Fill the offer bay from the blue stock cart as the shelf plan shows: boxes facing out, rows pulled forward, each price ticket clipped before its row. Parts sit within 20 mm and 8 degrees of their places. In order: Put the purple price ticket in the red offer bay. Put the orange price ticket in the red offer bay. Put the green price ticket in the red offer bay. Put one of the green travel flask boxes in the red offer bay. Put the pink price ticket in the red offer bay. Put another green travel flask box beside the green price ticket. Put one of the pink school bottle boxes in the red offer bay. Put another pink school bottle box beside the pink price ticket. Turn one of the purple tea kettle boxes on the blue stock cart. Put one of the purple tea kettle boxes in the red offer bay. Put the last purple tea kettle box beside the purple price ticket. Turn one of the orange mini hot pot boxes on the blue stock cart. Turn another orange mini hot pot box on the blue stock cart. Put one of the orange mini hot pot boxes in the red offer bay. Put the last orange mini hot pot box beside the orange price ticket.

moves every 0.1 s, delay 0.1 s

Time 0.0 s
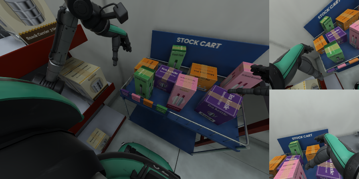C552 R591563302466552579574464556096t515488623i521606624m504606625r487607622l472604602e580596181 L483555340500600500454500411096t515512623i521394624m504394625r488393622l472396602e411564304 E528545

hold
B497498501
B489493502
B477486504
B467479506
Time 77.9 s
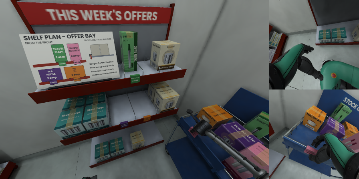C538 R608656329494598520596500530034t515522624i523571625m506571625r490540566l479539560e609589231 L435702265530595496571475434096t515512623i521394624m504394625r488393622l472396602e403591200 E500536

hold
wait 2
Rt500505500i500496500m500496500
hold
Rt500505500i500496500m500496500
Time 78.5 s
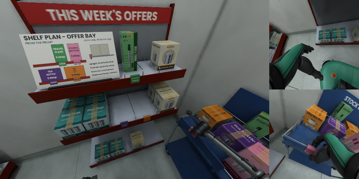C538 R607658329494598520596500530032t515523624i523571625m506570625r490540566l479539560e608590232 L435702265530595496571475434096t515512623i521394624m504394625r488393622l472396602e403591200 E500536

Rt500505500i500496500m500496500
Rt500504500i500496500m500496500
Rt500504500i500496500m500496500
Rt500504500i500496500m500496500
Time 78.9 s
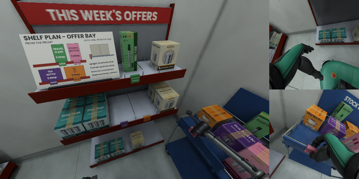C538 R607658329494598520596500530020t515529624i523565625m506565625r490540566l479539560e608590232 L435702265530595496571475434096t515512623i521394624m504394625r488393622l472396602e403591200 E500536

Rt500504500i500496500m500496500
Rt500504500i500496500m500496500
Rt500499500i500496500m500496500
Rt500499500i500496500m501500500
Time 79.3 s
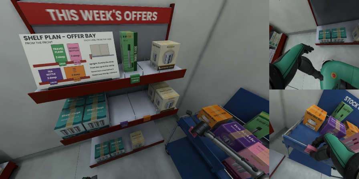C538 R607658329494598520596500530012t515532625i523560625m506560625r490540566l479539560e608590232 L435702265530595496571475434096t515512623i521394624m504394625r488393622l472396602e403591200 E500536

Rt500506498i500499499m500499499
Rt501516496i499497499m500496498r500500498l500500498
Rt502523492i499493497m499491496r500500497l501500497
R500495500t502522492i498491497m499490496
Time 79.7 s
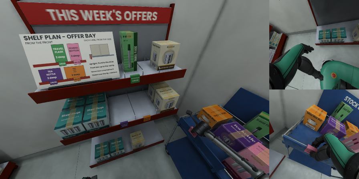C538 R607658329494598520596500530011t515533624i524559625m506559625r490540566l478539559e608590232 L435702265530595496571475434096t515512623i521394624m504394625r488393622l472396602e403591200 E500536

R501487500i498490496r500500497l501501497
R500478501500499500500r500500497e509490500
R499470502500498500500l501500498
R494462504500494500500r500500497l500500498
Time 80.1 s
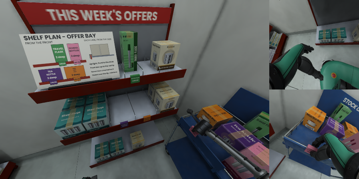C538 R607653329494598520595500530009t515535624i523559625m506559625r490540562l479540555e609588231 L435702265530595496571475434096t515512623i521394624m504394625r488393622l472396602e403591200 E500536

R488454507500488500500
R481448508500483500500m500490495r500501497l500500498
R477446509500481500500e517475504
R474448508500481500500r500501498l500501498e515476507
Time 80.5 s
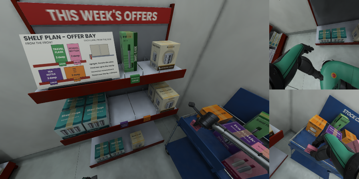C538 R603636331491598519590500543009t515535624i523559625m506559625r490540559l479540553e615582231 L435702265530595496571475434096t515512623i521394624m504394625r488393622l472396602e403591200 E500536

R473449508500481501500
R470451508499480501500
R468450509500480501500r499501499l500501499
R466451509500480500500
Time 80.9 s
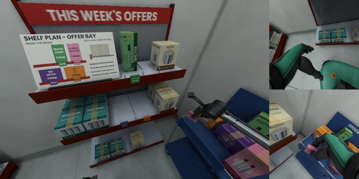C538 R592616334486598516576500565009t515535624i523559625m507559625r490541557l478541551e620574235 L435702265530595496571475434096t515512623i521394624m504394625r488393622l472396602e403591200 E500536

R465453508500480500500
R463455509500479500500r500501499
R462457511500479501500
R462458512500480501500
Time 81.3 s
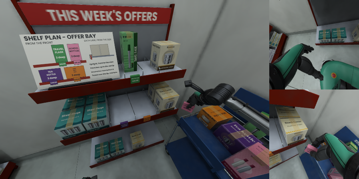C538 R578598337483598511555500584009t515535624i523559625m507559625r490542556l478541551e620572243 L435702265530595496571475434096t515512623i521394624m504394625r488393622l472396602e403591200 E500536

R462460513500480501500
R461462515500480500500
R461464516500480500500
R461466519500480501500
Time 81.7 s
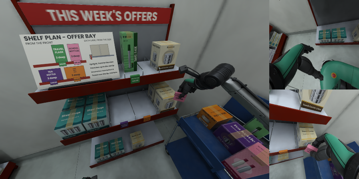C538 R562582342481598506530500596009t515535624i523559625m507559625r490543556l478541551e614573257 L435702265530595496571475434096t515512623i521394624m504394625r488393622l472396602e403591200 E500536

R461469521501480501500
R461472524501479501500
R462475527501480500500
R464479531500480500500
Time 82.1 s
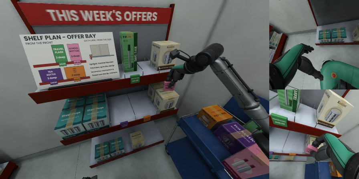C538 R547569350480598500502500600009t515535624i523559625m507559625r490543556l478541551e603570274 L435702265530595496571475434096t515512623i521394624m504394625r488393622l472396602e403591200 E500536

R466484535500481500500
R472490534501484501500
R480495527501489501500
R490498517501494501500
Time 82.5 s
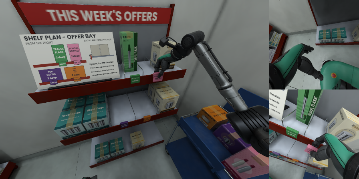C538 R534562363481598494475501597009t515535624i523559625m507559625r490543556l478541551e590564287 L435702265530595496571475434096t515512623i521394624m504394625r488393622l472396602e403591200 E500536

hold
R500500502
hold
hold
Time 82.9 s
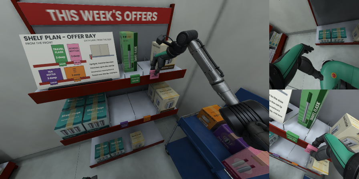C538 R531562367480598493470500595009t515535624i523559625m507559625r490543556l478541551e587562290 L435702265530595496571475434096t515512623i521394624m504394625r488393622l472396602e403591200 E500536

R500501505
R499502509
R498503512
R497503513
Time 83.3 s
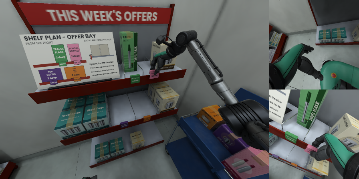C538 R531562369480598493470500596009t515535624i523559625m507559625r490543556l478541551e586562290 L435702265530595496571475434096t515512623i521394624m504394625r488393622l472396602e403591200 E500536

R498502513
R498503512
R499503509501501500500
R499505505
